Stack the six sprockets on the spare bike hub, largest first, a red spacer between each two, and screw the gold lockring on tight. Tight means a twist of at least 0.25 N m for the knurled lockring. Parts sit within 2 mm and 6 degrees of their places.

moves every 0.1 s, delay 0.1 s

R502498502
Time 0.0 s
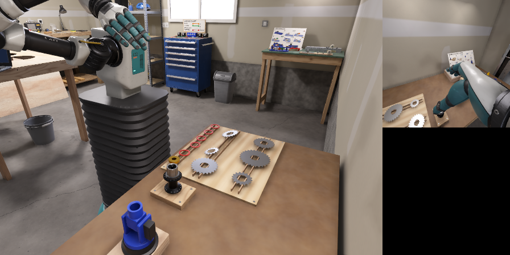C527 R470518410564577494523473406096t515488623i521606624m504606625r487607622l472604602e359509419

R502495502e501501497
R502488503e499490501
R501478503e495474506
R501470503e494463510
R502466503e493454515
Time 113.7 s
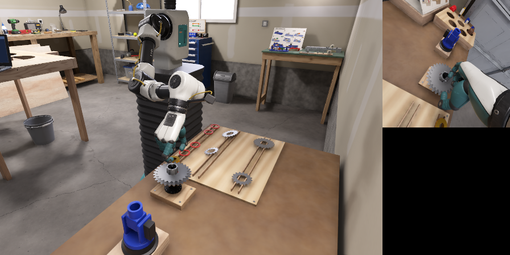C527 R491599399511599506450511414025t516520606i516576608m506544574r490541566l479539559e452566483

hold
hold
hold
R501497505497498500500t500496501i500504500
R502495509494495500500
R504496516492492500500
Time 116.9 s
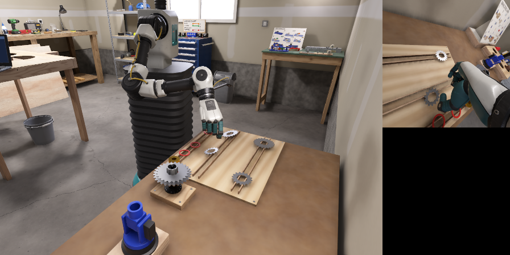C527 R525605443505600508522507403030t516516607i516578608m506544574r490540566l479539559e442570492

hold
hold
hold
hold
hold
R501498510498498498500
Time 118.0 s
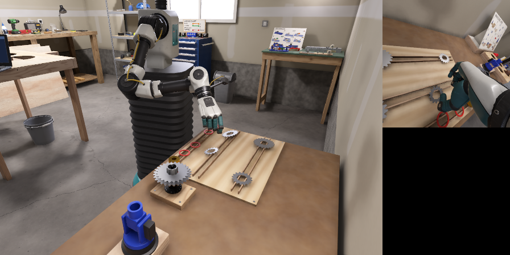C527 R525604451512599497529494405030t516516607i516578608m506544574r490540566l479539559e434572496

R502503527484488491500
R502504527484487492500
R502505527485486494500
R502506529486485497500
R503507530488484501500
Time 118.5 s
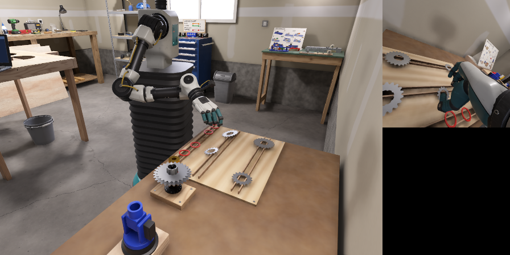C527 R526606463527593476545466417030t516516607i516578608m506544574r490540566l479539559e424579510

R504508532490482504500
R505508533492481506500
R504509532493481507500
R504510532493481508500
R504510531494481508500
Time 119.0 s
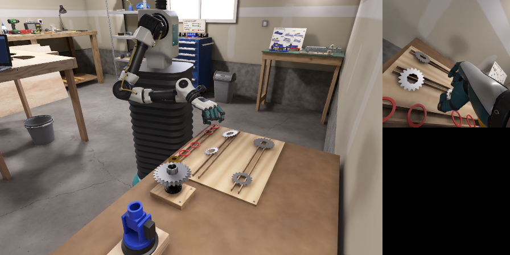C527 R528610477529591469569458441030t516516607i516578608m506544574r490540566l479539559e419585525

R505510529498483509500
R505509526503484511500
R505508523507485514500
R505507522509486514500
R505507521510487514500
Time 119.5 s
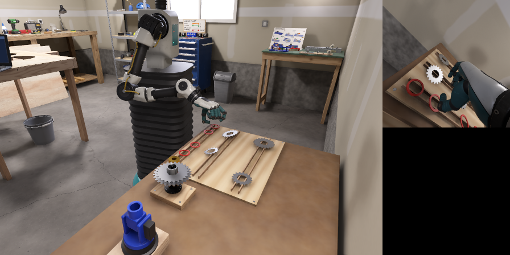C527 R530616492520595478590473465030t516516607i516578608m506544574r490540566l479539559e423589532

R505507521511487513500
R505507520511488512500
R504507519510490510500
R503507518507493508500
R503506516505495505500
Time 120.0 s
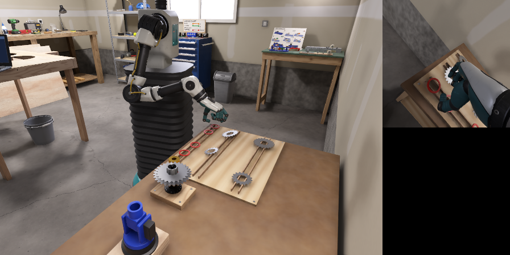C527 R531620501505600495598494480030t516516607i516578608m506544574r490540566l479539559e430591529

R502504511
R501501505501499501500
hold
hold
hold
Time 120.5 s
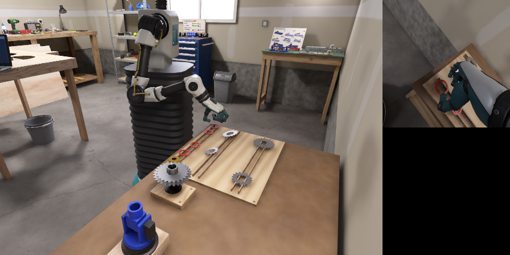C527 R531622505500600500599500484030t516516607i516578608m506544574r490540566l479539559e434593532

hold
R501499501
R501500501
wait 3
R501506501
R500514501
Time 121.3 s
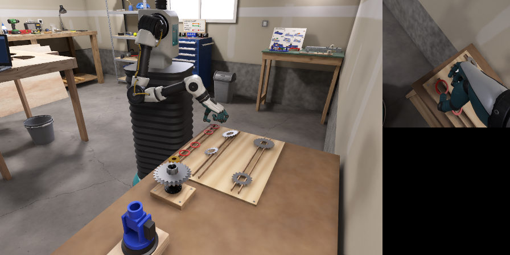C527 R531622505500600500599500484030t516516607i516578608m506544574r490540566l479539559e434593532

R500517501
R500513500
R501506500500500500500
R500502501
hold
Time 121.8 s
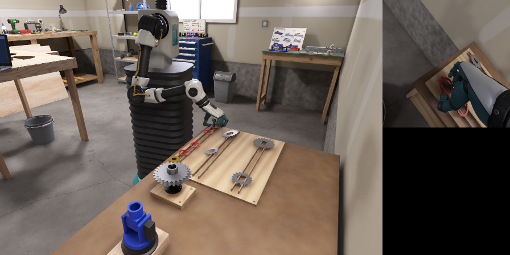C527 R531628505500600500599500484030t516516607i516578608m506544574r490540566l479539559e434593534

hold
Rt500504499i500495500
R500498501
Ri500495500
Ri500499500
R501497501t500502499i500498499r500500499
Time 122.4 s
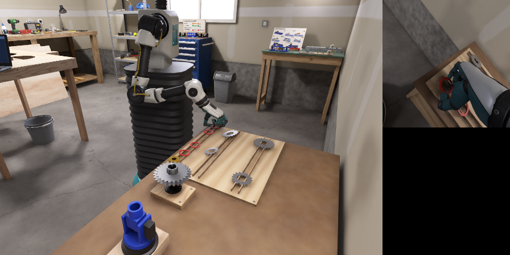C527 R531628505500600500599500484026t516518607i516574608m506544574r490540566l479539559e434593534

R501496501t500505499i501495498m500500497r500500497l500500497
R501493501i501494498
R500491501t501505499m500500497r500500497l501500497
R500488501t501505499m500500497r500500497l501501498
R500487501m500500497l501501498
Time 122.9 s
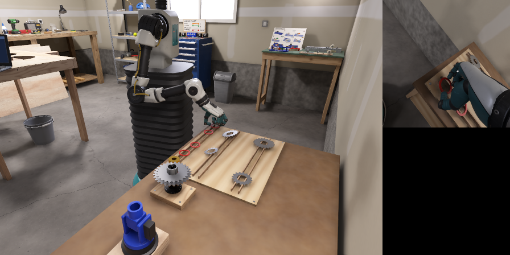C527 R531626505500600500599500484023t517520606i517573607m506544571r490540563l479539556e434593533

R501486501i501495499m500500497r500500497l500500498
R500487501m500500497r500500497l500500498
R501490501t500506499i501494498m500500497l500500498
hold
Ri501493498m500500497r500501498l500501498
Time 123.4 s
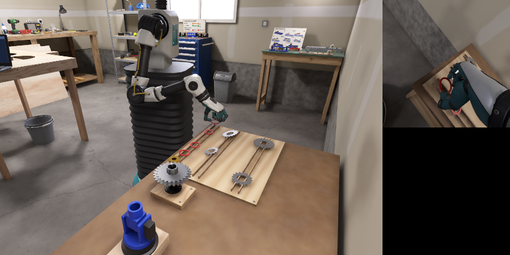C527 R531621505500600500599500484023t517520606i517573608m506544566r490540559l479540553e434592532

hold
hold
R501492491500503502500m500501499r500501499l500501499
R501485479500507504500
R502484464499511507500
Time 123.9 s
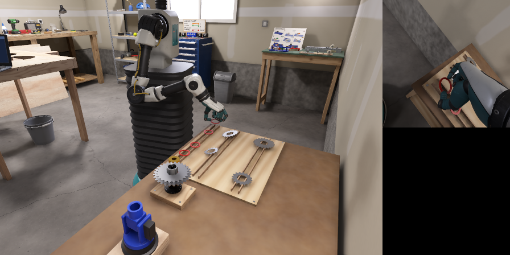C527 R531620504499600500599501483023t517520607i517573608m506544563r490541557l478541551e434592530

R501488454499515509500r499502499
R499491446498518509500
R497492443497519508500
R494492443496519507500
R492492442496519507500
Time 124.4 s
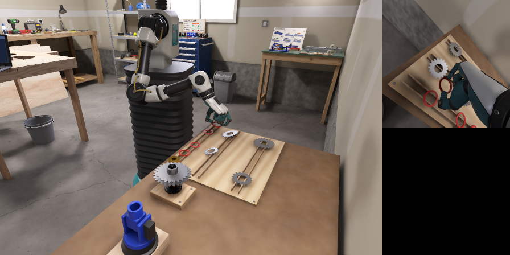C527 R530615482487599500591512459023t517520607i517573608m506545563r490543556l478542551e440585511

R490491442496519506500
R489491443496519505500
R487490444495520504500
R484490445495520503500
R482489445494520502500
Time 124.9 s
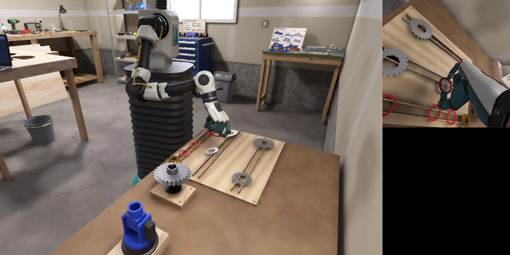C527 R524611451477597500569517429023t517520607i517573608m506545563r490543556l478542551e444573495

R480488446494520502500
R478487448494520502500
R476487448494520501500
R474487450494520500500
R473488452494520500500
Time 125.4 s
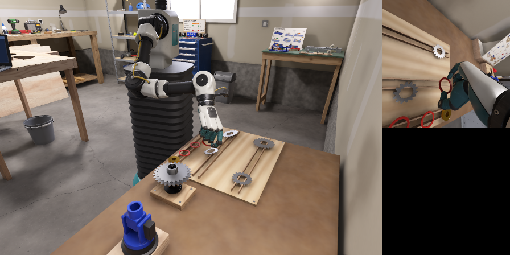C527 R515606427474597500544512411023t517520607i517573608m506545563r490543556l478542551e446567489

R471488455493520500500
R469488456493520500500
R468489459493520499500
R467490462493519498500
R469493468494517498500
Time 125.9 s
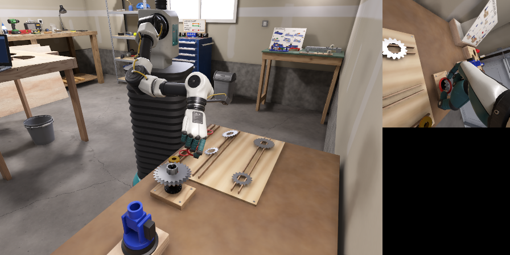C527 R499601403476597500509502400023t517520607i517573608m506545563r490543556l478542551e449559483

R471496473495515499500
R476501480496512499500
R481505486496509499500
R489505493497506499500
hold
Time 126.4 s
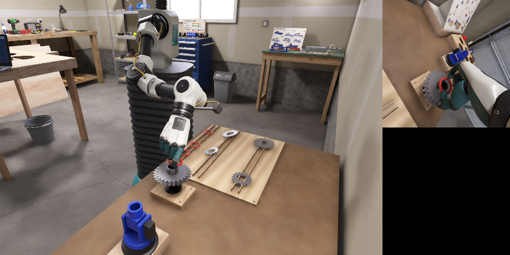C527 R488602392478597498488495401023t517520607i517573608m506545563r490543556l478542551e451558482

R500498501
hold
hold
R499501501500500502500
R499503501500500504500
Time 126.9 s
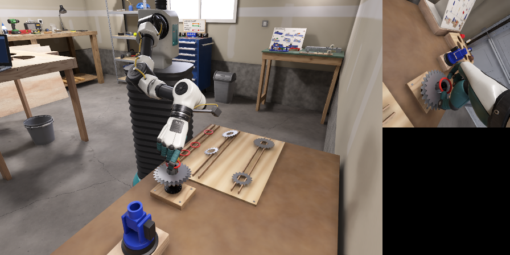C527 R487602391478598497486494401023t517520607i517573608m506545563r490543556l478542551e452558482

R499504502
R500503502
R499502502
R499501502
R498499502
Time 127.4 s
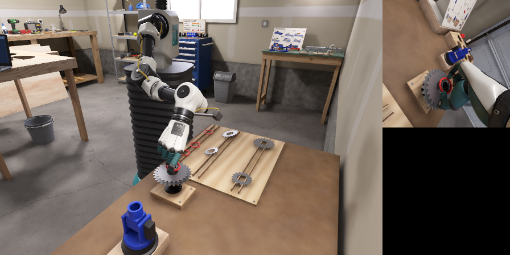C527 R487605391475597498486494401023t517520607i517573608m506545563r490543556l478542551e455560483

R497498502
R497498502
R497498502
R497498501499500496500
R497498502499500493500
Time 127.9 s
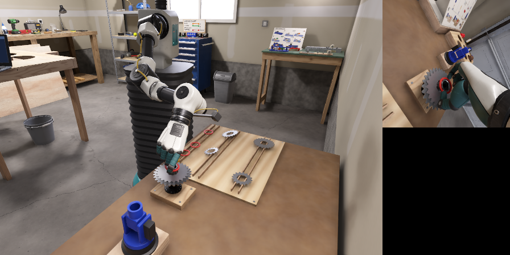C527 R486605391475597497486494401023t517520607i517573608m506545563r490543556l478542551e454560483

R497499502498500490500
R498499502499500490500
R499500502499500493500
R500500502
R500501502
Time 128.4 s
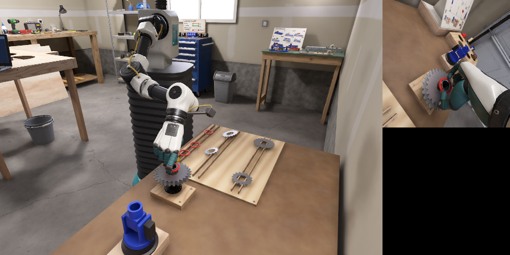C527 R486606391488599495485493401024t518520607i517573608m506545563r490543556l478542551e444556482

R500501501
hold
hold
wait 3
R499498502
R499497503
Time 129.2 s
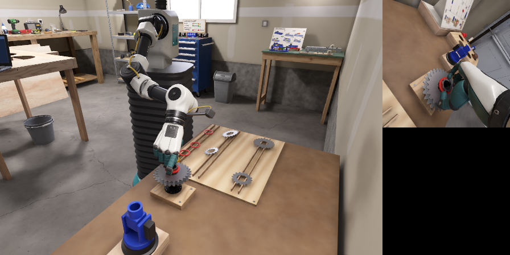C527 R486607391488599495485494401024t517520607i517573608m506545563r490543556l478542551e444557482

hold
hold
hold
Rt499503499i500497499
Rt500499500i500499500
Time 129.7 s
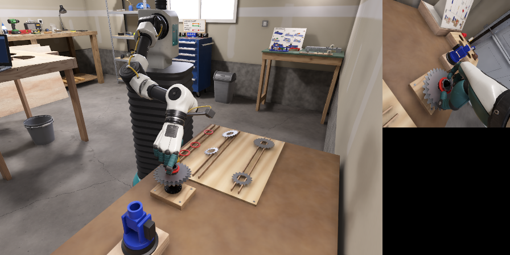C527 R486607391488599495485494401023t517520607i517573608m506545563r490543556l478542551e444557482

Rt500498500i500502500
Rt499496501i500504500
Rt499495501i499506500
Rm500499504r500498504l500499503
Rm500498507r500499504
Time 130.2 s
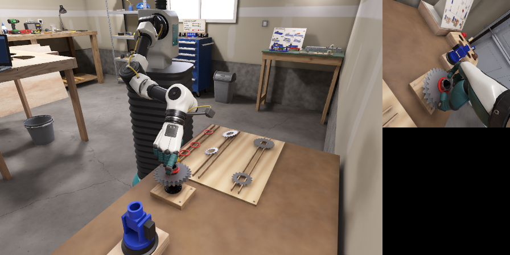C527 R486606391488599495485494401030t516516608i516578608m506545563r490543556l478542551e444557482

Rt500500499i500500499m500498508r500498507l501498506
Rm500500506l501499503
Rm500501504r500500504
Rm500501503r500500502l500500502
R499496501t499500500r500500502
